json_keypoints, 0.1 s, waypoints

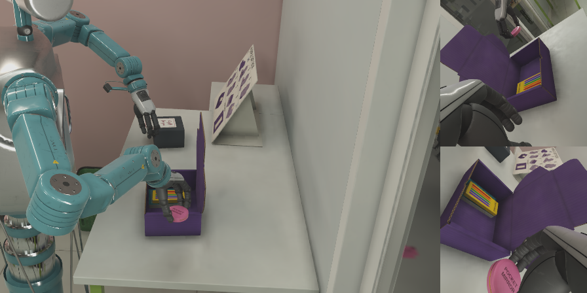R 381 -283 138, 18 -17 -97, 68 74 0, 50, tips 15 14 124, 21 80 125, 4 79 125. L 397 161 144, 9 -6 -99, -31 95 -9, 28, tips 15 -25 125, 21 -68 125, 4 -68 126. Base. Camera 93 -1369 933, 30 83 -47, 95 -32 5
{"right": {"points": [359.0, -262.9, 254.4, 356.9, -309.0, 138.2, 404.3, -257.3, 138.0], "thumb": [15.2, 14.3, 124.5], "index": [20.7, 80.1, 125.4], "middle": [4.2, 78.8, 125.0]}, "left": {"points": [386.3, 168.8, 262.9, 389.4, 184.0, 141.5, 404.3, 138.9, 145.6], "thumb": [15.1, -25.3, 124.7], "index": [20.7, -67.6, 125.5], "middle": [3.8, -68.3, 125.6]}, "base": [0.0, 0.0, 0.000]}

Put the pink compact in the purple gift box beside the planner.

{"right": {"points": [359.7, -180.6, 245.2, 363.5, -221.1, 128.9, 400.3, -179.2, 128.9], "thumb": [15.7, 31.7, 121.6], "index": [20.9, 67.7, 123.2], "middle": [4.5, 72.0, 123.6]}, "left": {"points": [386.3, 168.9, 262.9, 389.4, 184.2, 141.6, 404.3, 139.1, 145.6], "thumb": [15.1, -25.3, 124.8], "index": [20.7, -67.8, 125.5]}, "base": [0.1, 0.0, 0.000]}
